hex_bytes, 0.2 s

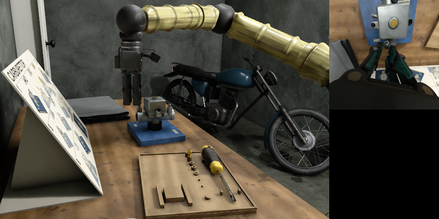R -97 224 875, -1 100 -1, -2 -1 -100, 19. Camera 1164, 0 28 96, 100 -1 0

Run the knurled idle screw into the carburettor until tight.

8198667FD7FA80730DD53
